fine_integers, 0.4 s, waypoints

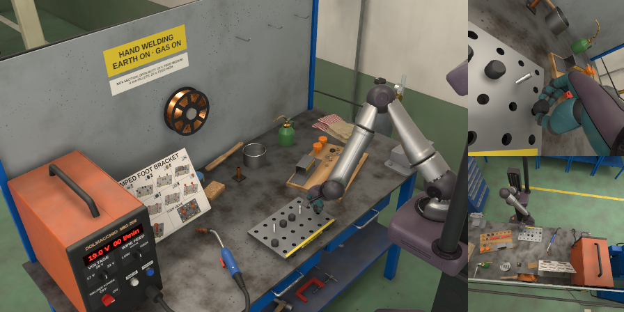R 457 145 63, 2 -22 -97, 95 -31 9, 20, tips 16 31 124, 25 66 125, 5 64 124, -10 43 56, -22 42 51. Base. Camera -437 1335 1332, 63 -54 -57, -67 -74 -5
45739,14535,6345,23946,17123,-1751,1959,1590,3053,12377,2460,6649,12519,479,6375,12447,-1013,4330,5575,-2158,4160,5125,0,0,0

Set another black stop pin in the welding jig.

45692,13879,6630,25674,18379,81,462,1888,6171,11049,2159,4921,11926,555,4937,11759,-1047,4282,5575,-2114,4156,5131,-1,0,0
